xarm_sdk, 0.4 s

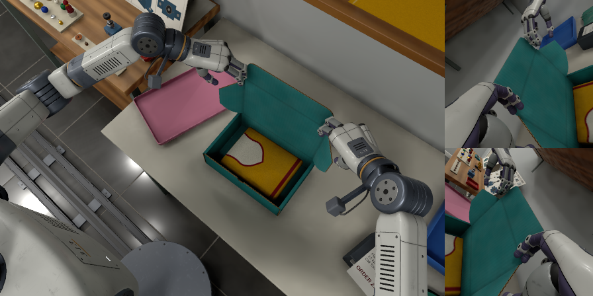R 586 -285 1057, 29 22 -93, 51 79 34, 54, tips 15 12 125, 24 82 125, 6 82 126, -10 40 66, -21 39 60. L 610 14 1057, 24 -26 -94, -38 86 -33, 55, tips 15 -12 124, 24 -82 125, 6 -82 125, -10 -40 66, -22 -39 59. Base. Camera 224 -277 1760, 29 26 -92, 56 -83 -6
right.set_servo_cartesian([586.4, -285.4, 1057.4, 160.0, 6.6, 144.7])
right.set_gripper_position(481)
right.move_thumb(15.0, 12.2, 124.6)
right.move_index(23.6, 81.5, 125.3)
right.move_middle(6.1, 81.5, 125.8)
right.move_ring(-9.7, 40.1, 66.0)
right.move_little(-21.2, 39.4, 59.6)
left.set_servo_cartesian([610.3, 14.4, 1057.0, -160.4, 6.5, -153.9])
left.set_gripper_position(486)
left.move_thumb(15.0, -11.8, 123.9)
left.move_index(23.5, -81.5, 125.3)
left.move_middle(6.5, -81.9, 125.1)
left.move_ring(-10.0, -40.4, 66.3)
left.move_little(-21.5, -38.6, 59.4)
base.move(0.0, 0.0, 0.0)

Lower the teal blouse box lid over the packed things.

right.set_servo_cartesian([593.0, -303.4, 1056.7, 161.9, -9.2, 134.9])
right.set_gripper_position(483)
right.move_thumb(15.3, 12.2, 124.5)
right.move_index(23.6, 81.7, 125.3)
right.move_middle(6.0, 81.6, 125.7)
right.move_ring(-10.4, 40.6, 65.4)
right.move_little(-20.7, 39.5, 58.8)
left.set_servo_cartesian([619.0, 29.5, 1056.5, -162.0, -9.3, -144.0])
left.set_gripper_position(490)
left.move_thumb(15.1, -11.5, 123.9)
left.move_index(23.5, -81.7, 124.6)
left.move_middle(6.4, -82.1, 125.1)
left.move_ring(-10.0, -40.5, 66.4)
left.move_little(-21.3, -38.6, 59.4)
